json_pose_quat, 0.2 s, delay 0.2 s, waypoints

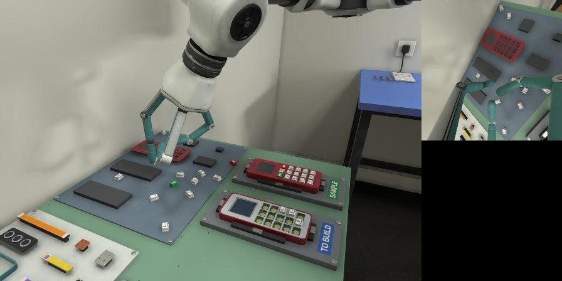R 540 196 852, 45 21 -87, -79 -37 -50, 9, tips 0 0 200, 13 8 146, -14 8 146. Base. Camera 117 402 1105, 70 -57 -43, -63 -78 -1
{"arm": {"position": [0.540, 0.196, 0.852], "rotation": [0.215, -0.816, 0.518, -0.140], "gripper": 0.009, "thumb": [0.000, 0.000, 0.200], "index": [0.013, 0.008, 0.146], "middle": [-0.014, 0.008, 0.146]}, "base": [0.000, 0.000, 0.000]}

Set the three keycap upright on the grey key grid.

{"arm": {"position": [0.592, 0.248, 0.832], "rotation": [0.220, -0.813, 0.521, -0.139], "gripper": 0.008, "thumb": [0.000, 0.000, 0.199]}, "base": [0.000, -0.001, 0.000]}
